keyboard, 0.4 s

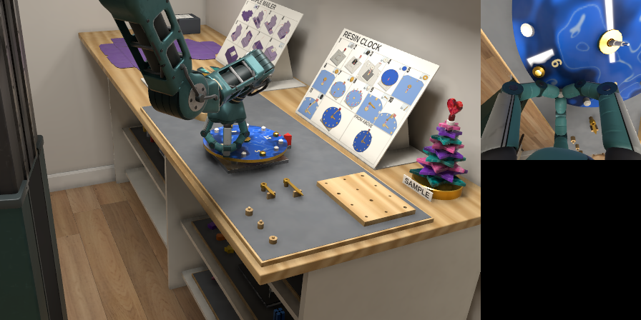R -16 577 1187, 0 100 0, 90 0 -43, 7, tips 0 -12 135, 10 6 136, -10 6 136. Base. Camera 1467, 2 45 89, 100 -4 0

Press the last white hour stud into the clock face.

> d6 r17 s5 e3 z6 thumb 0 -7 2 index 7 3 3 middle -6 3 3
